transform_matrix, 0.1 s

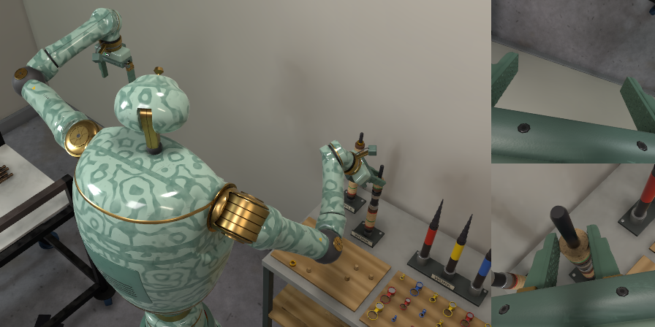R 595 -380 280, 55 -54 -64, -70 -72 1, 30. L 371 461 478, 0 0 -100, 0 100 0, 110. Base. Camera -657 -718 1536, 60 40 -69, 55 -84 -1
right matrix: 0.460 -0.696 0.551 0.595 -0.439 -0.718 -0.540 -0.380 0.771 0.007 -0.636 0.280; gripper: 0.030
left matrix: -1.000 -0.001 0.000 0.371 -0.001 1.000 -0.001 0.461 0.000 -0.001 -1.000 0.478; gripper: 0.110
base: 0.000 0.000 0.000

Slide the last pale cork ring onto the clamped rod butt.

right matrix: 0.478 -0.694 0.539 0.595 -0.446 -0.720 -0.533 -0.380 0.757 0.014 -0.653 0.270; gripper: 0.021
left matrix: -1.000 -0.001 -0.001 0.372 -0.001 1.000 0.000 0.459 0.001 0.000 -1.000 0.478
